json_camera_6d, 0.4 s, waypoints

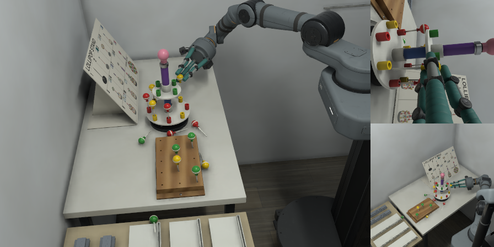R -16 -178 1419, -50 66 -56, 41 -39 -83, 24. Base. Camera 906, -4 -77 -63
{"arm": {"position": [-0.016, -0.178, 1.419], "rotation": [0.765, 0.639, 0.075, 0.407, -0.391, -0.825], "gripper": 0.024}, "base": [0.000, 0.000, 0.000]}

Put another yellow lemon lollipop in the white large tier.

{"arm": {"position": [-0.017, -0.167, 1.412], "rotation": [0.761, 0.644, 0.084, 0.415, -0.383, -0.825], "gripper": 0.016}, "base": [0.000, 0.000, 0.000]}
